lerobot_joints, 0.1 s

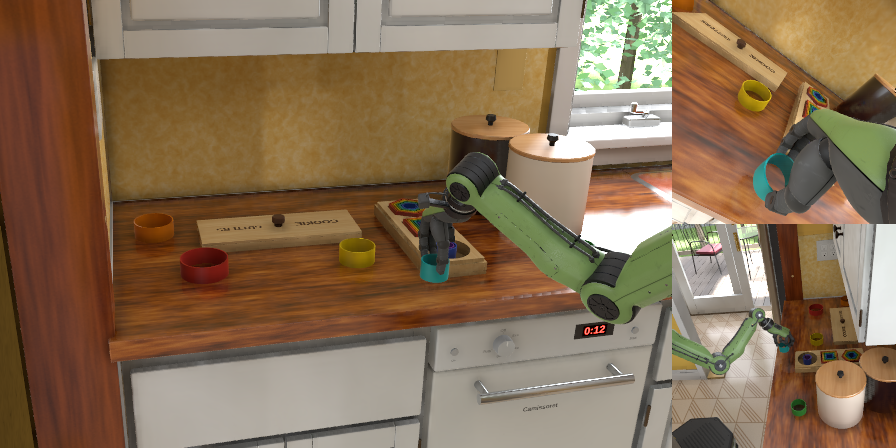R joints 31 28 92 -97 42, 580 -407 74, 0 0 -100, 63 -77 0, 47, tips 15 13 125, 24 74 125, 6 75 125, -10 40 59. Torso joints 750. Base. Camera 142 872 710, 41 -82 -39, -89 -46 2
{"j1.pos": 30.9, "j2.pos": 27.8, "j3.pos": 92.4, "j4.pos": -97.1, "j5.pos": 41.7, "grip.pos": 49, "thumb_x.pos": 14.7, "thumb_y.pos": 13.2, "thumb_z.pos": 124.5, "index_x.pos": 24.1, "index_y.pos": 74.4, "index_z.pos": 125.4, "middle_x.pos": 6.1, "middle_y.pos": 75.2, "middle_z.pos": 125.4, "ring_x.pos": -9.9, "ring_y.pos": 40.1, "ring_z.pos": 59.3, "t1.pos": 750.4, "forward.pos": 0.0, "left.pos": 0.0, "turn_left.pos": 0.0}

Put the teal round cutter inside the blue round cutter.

{"j1.pos": 34.4, "j2.pos": 30.1, "j3.pos": 87.7, "j4.pos": -97.2, "j5.pos": 43.4, "grip.pos": 33, "thumb_x.pos": 15.8, "thumb_y.pos": 24.8, "thumb_z.pos": 122.7, "index_x.pos": 23.5, "index_y.pos": 68.3, "index_z.pos": 124.4, "middle_x.pos": 6.0, "middle_y.pos": 68.8, "middle_z.pos": 124.0, "ring_x.pos": -9.9, "ring_y.pos": 41.1, "ring_z.pos": 57.1, "t1.pos": 750.4, "forward.pos": 0.0, "left.pos": 0.0, "turn_left.pos": 0.0}
